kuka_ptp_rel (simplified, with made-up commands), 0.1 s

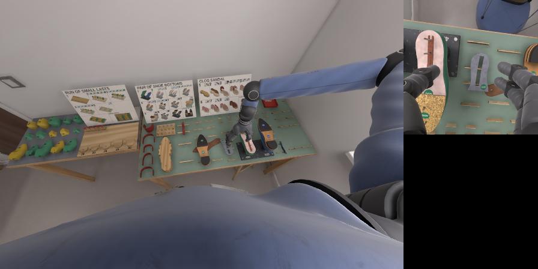R joints 83 46 -115 121 -70 -10 62, 505 -244 160, -18 -1 -98, -19 98 2, 99, tips 0 -66 177, 15 56 178, -15 55 178. Torso joints 945. Base. Camera 123 -8 943, 49 0 -87, -1 -100 0

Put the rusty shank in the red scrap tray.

PTP_REL {A1 -0.02, A2 0.61, A3 -0.08, A4 0.36, A5 0.17, A6 -0.73, A7 -0.35}
GRIP(80.1)
SET_thumb({thumb_x 0.0, thumb_y 3.0, thumb_z 0.0})
SET_index({index_x 0.0, index_y -3.7, index_z -3.5})
SET_middle({middle_x 0.0, middle_y -3.7, middle_z -4.0})
